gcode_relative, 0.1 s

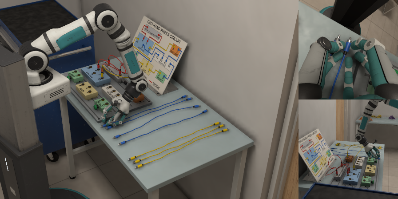R 337 -139 23, -66 23 -71, 52 82 -22, 27, tips 0 -22 147, 21 -7 146, 13 18 146, -11 17 145, -18 -7 145. Base. Camera -770 -1561 1346, 58 59 -55, 71 -70 0

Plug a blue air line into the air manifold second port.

G91 G1 X-0.2 Y0.3 Z-0.5 A0.0 B0.0 C0.0 S28.1
M100 (thumb) 0.0 1.3 0.1
M100 (index) -1.4 0.8 -0.1
M100 (ring) 2.8 -2.9 -0.1
M100 (little) 2.7 0.2 -0.1
